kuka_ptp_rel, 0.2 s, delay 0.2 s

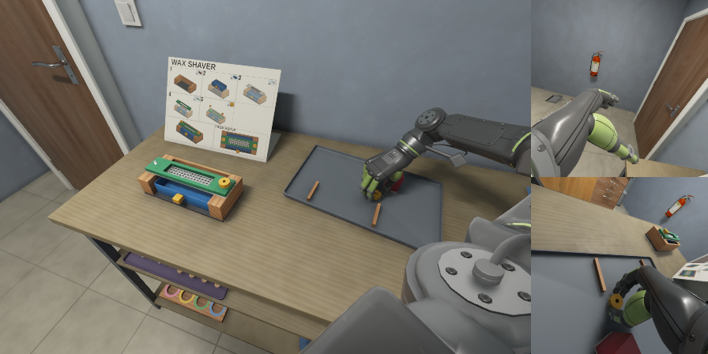R joints 72 99 -91 77 135 -79 -105, 278 -560 26, 0 1 -100, 30 95 1, 24, tips 15 24 124, 23 63 125, 7 62 125, -10 40 66, -21 39 59. L joints 128 60 -74 120 62 -98 123, 461 257 494, 78 -35 -52, -51 -84 -20, 96, tips 15 12 123, 21 -106 124, 4 -106 125, -13 -107 122, -28 -104 102. Torso joints 361. Base. Head -35 43. Camera 88 -49 514, 60 -41 -69, -57 -82 0

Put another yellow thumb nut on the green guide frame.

R: PTP_REL {A1 1.55, A2 0.76, A3 5.65, A4 0.83, A5 -2.00, A6 -5.15, A7 4.77}
R: GRIP(6.8)
R: SET_thumb({thumb_x -0.7, thumb_y -0.3, thumb_z -0.2})
R: SET_index({index_x 0.1, index_y -2.5, index_z -0.7})
R: SET_middle({middle_x -0.2, middle_y -1.1, middle_z 0.1})
R: SET_ring({ring_x 0.1, ring_y -0.1, ring_z -2.5})
R: SET_little({little_x 0.8, little_y 0.1, little_z -1.3})
